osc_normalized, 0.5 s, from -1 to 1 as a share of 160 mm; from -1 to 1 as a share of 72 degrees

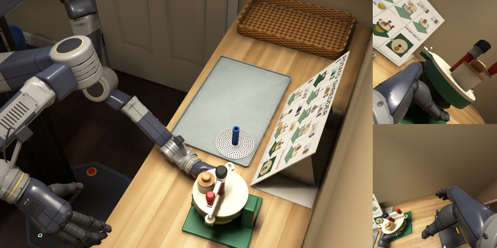R 525 -320 1219, 31 59 -74, 88 -47 0, 96, tips 15 -12 123, 21 106 124, 4 106 125, -13 107 122, -28 104 102. L 658 -3 870, 58 -81 -9, -82 -57 -10, 96, tips 16 23 117, 21 -116 118, 4 -117 119, -13 -118 115, -28 -114 95. Base. Camera 917 -597 1997, -33 55 -77, 87 48 -3

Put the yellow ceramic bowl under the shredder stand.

[0.000, 0.000, 0.000, 0.000, 0.000, 0.000, -1.00, 0.000, 0.000, 0.000, 0.000, 0.000, 0.000, 0.000, 0.000, 0.000, 0.000, 0.000, 0.000, 0.000, 0.000, 0.000, -0.164, 0.224, 0.016, 0.000, 0.000, 0.000, -1.00, 0.000, 0.000, 0.000, 0.000, 0.000, 0.000, 0.000, 0.000, 0.000, 0.000, 0.000, 0.000, 0.000, 0.000, 0.000, 0.000, 0.000, 0.000]
